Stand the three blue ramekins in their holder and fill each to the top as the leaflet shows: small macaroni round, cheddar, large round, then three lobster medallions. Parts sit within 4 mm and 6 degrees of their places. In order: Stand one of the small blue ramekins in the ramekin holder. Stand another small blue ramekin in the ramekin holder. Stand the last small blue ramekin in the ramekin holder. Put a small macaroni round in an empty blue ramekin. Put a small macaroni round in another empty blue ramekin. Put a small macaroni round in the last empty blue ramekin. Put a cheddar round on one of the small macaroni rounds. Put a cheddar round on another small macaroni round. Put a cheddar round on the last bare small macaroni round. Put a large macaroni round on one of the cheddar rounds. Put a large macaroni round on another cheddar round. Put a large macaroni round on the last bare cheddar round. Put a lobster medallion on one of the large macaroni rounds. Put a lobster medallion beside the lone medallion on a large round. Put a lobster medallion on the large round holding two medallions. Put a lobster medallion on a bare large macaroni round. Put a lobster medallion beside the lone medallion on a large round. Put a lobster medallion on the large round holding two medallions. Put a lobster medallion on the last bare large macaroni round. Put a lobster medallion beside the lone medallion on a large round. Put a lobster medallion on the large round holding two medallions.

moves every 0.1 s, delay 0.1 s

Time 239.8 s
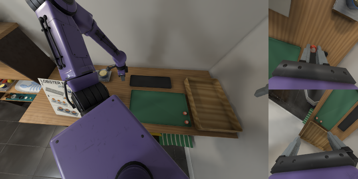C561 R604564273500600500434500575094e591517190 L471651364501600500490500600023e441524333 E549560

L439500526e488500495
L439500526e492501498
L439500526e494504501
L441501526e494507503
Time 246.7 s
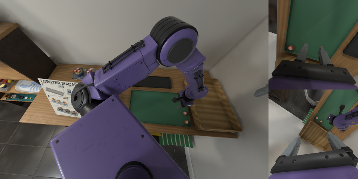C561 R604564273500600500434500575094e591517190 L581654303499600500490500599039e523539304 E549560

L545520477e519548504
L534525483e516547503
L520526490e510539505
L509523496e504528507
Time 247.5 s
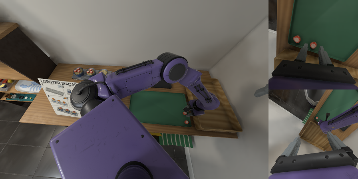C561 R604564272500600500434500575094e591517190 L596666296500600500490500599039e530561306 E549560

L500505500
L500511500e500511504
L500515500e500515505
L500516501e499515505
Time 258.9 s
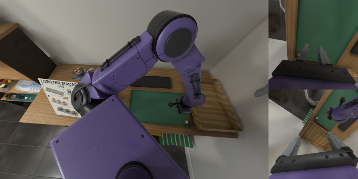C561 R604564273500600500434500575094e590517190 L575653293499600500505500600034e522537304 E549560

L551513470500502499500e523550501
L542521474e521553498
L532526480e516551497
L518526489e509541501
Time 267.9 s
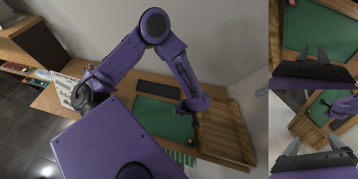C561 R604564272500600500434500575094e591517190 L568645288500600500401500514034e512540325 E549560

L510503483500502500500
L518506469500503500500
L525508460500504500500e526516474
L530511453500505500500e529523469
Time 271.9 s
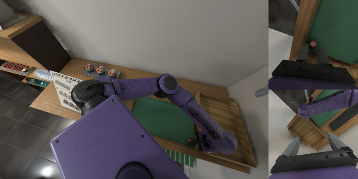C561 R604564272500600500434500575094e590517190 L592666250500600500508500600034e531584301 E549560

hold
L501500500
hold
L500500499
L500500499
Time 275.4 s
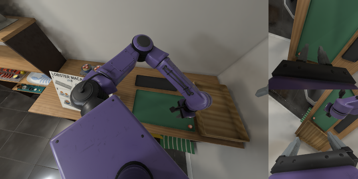C560 R604563273501600501434499575094e593517194 L569644289501600501498499600034e509567344 E549560

hold
hold
hold
hold
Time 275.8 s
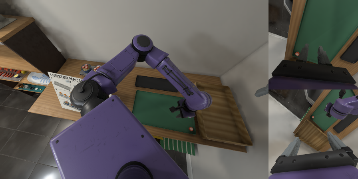C561 R604564272500600500434500575094e590517190 L568645288500600500498500600034e506566340 E549560

hold
hold
hold
hold
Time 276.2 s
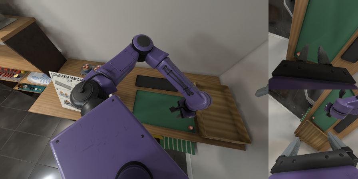C561 R604564272500600500434500575094e590517189 L568645288500600500498500600034e507566340 E549560

hold
L501499497500504500500
L504501497500509500500
L507502497500516500500
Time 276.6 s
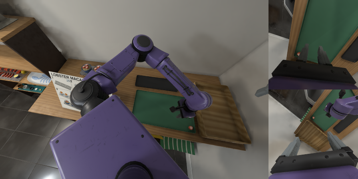C561 R604564273500600500434500575094e591517190 L569645288500600500503500600034e507567340 E549560

L509503495500520500500
L510502493500522500500e507512495
L511503491500522500500
L513503491500522500500
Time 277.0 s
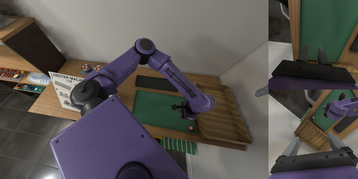C561 R604564272500600500434500575094e590517190 L572646285500600500529500596034e510570338 E549560

L515504490500522500500
L516504489500522499500
L518505487500523499500e512513487
L519505486500523499500e513516485
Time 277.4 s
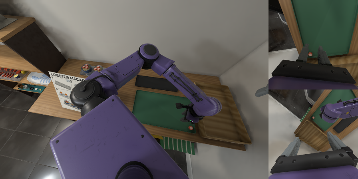C561 R604564272500600500434500575094e590517190 L578648281500600500555500583034e515574333 E549560

L519507486500522500500
L519508487500522500500
L520508487500522500500
L520509487500522499500
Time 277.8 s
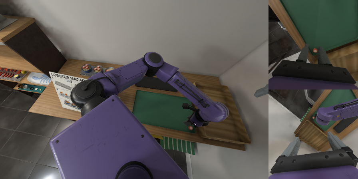C561 R604564272500600500434500575094e591517190 L584651277499600500575501567034e519579328 E549560

L519509487500522499500e511515481
L518511487500522499500
L517512488500522499500
L515513490500522499500
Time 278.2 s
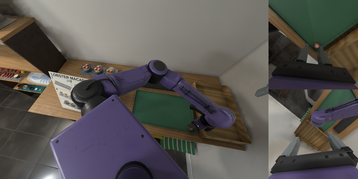C561 R604564272500600500434500575094e590517190 L592654271500600500592500539034e525584318 E549560

L513513491500522500500
L510513493500523500500e504514485
L508513494500523499500
L506513496500522499500
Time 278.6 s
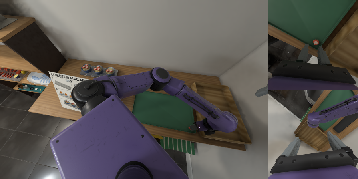C561 R604564272500600500434500575094e590517190 L596659269499600500599501514034e527587313 E549560

L504512497500521499500
L502511498500518500500
L501510499500515500500
L501508499
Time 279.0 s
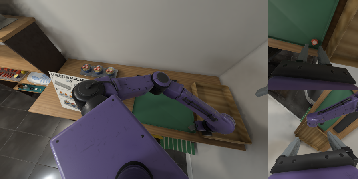C561 R604564272500600500434500575094e590517190 L598663268500600500599500488034e527591310 E549560

L500506500
L500503500500501499500
Le498504501
hold
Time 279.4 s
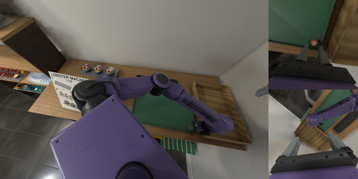C561 R604564272500600500434500575094e590517190 L598665267500600500599500483034e527592309 E549560

hold
hold
L500497500500495500500
L499494500500490500500
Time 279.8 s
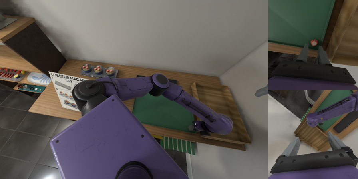C561 R604564272500600500434500575094e590517190 L598665267500600500599500483034e527593309 E549560

L498490501500484500500
L496487501500481500500
L494485502500479500500e499492509
L491484502500478501500
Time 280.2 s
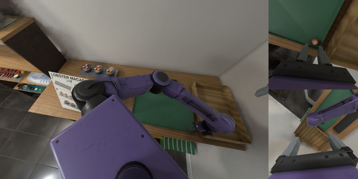C561 R604564272500600500434500575094e590517190 L597661268501600500600499504034e527590311 E549560

L488483503500477501500
L484483504500477500500
L479484505500478500500
L476485506499478500500e490486523
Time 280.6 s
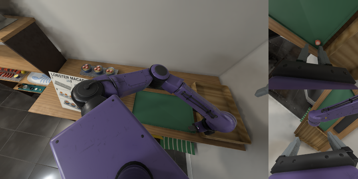C561 R604564272500600500434500575094e590517190 L591655269501600500593499536034e524584319 E549560

L474487506499478501500e488489522
L473489506500478501500
L473490506500478501500
L472492506500477501500
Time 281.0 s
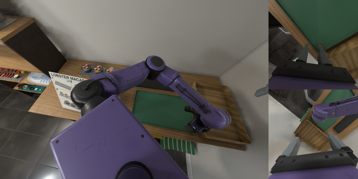C561 R604564272500600500434500575094e591517190 L581650271501600500579499561034e520579327 E549560

L472493507500477501500e486486519
L472494507500478501500e486488517
L472494507500478500500e485489517
L473494506500478500500
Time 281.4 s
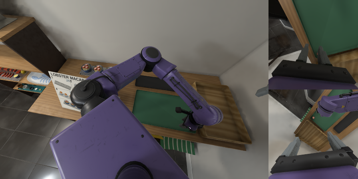C561 R604564272500600500434500575094e590517190 L572647274501600500561500579034e516575332 E549560

L475496505500478501500
L478496505500478501500
L481497505500478501500e490490508
L483497504499477500500e489492509
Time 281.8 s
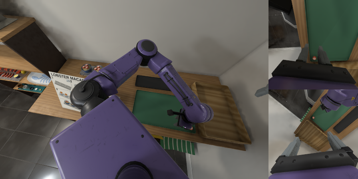C561 R604564272500600500434500575094e590517190 L563646276501600500536500593034e511569337 E549560

L485498504499477500500e490492508
L487498503500478500500e494490504
L490499502500482501500e496491502
L493498501500486501500e497495502
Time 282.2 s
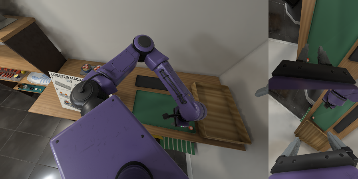C561 R604564272500600500434500575094e591517190 L558645277501600500508500600034e508566339 E549560

L496499501500492501500e498497501
hold
L499500500500499500500
hold
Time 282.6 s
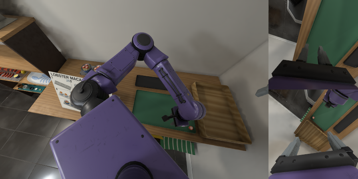C561 R604563272500600500434500575094e590517190 L557645277500600500498500600034e507564340 E549560

hold
hold
B499500505
B497500514
B494500525
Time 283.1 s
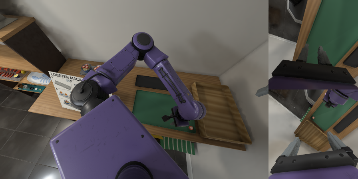C561 R604563272500600500434500575094e590517191 L556644277500600500498500600034e505564340 E549560

L498500501 B491500534
R497499501 B489500543
B487499551
R499500501 B485499559
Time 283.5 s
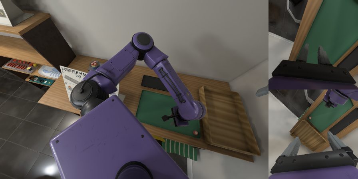C561 R604563272500600500434500575094e590517190 L556645277500600500498500600034e506564340 E549560

B484499564
B483499569
L499500500 B482499575
R499499500 B481499579
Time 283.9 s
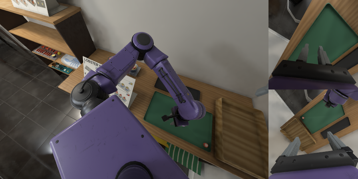C561 R604564273500600500434500575094e590517193 L556645277500600500498500600034e502564340 E549560

B480499580
B480498581
L500499500 B481498580
B482498577
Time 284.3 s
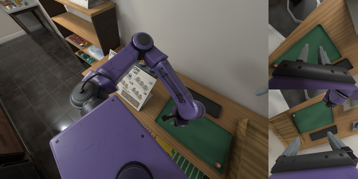C561 R604563273500600500434500575094e590517193 L556645277500600500498500600034e502564340 E549560

B482499572
B483499568
L500500499 B485499563
B487499557
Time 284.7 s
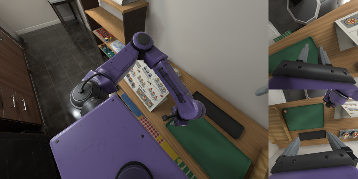C561 R604563273500600500434500575094e590517192 L556644278500600500498500600034e503564340 E549560

B489499548
R501501499 B491499539
L501500499 B494499529
B496499519
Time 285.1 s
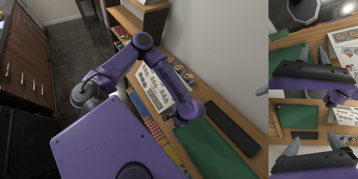C561 R604563273500600500434500575094e591517191 L556645277500600500498500600034e506564340 E549560

hold
R502500499 L501500499 B500499499
B501499490
R501500499 B500499480
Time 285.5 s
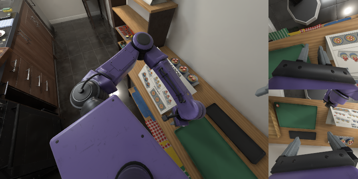C561 R604563272500600500434500575094e590517189 L557644277500600500498500600034e507564340 E549560

B500499470
L500500499 B500499461
R500499498 B500499453
L501500499 B500499446
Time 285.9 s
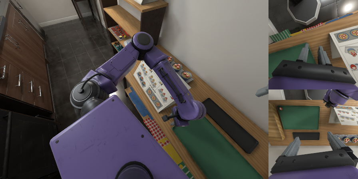C561 R604563272500600500434500575094e590517188 L557644277500600500498500600034e509564339 E549560

R501500499 B500499439
L501500499500501500500 B500499433
B499499427
B499499423
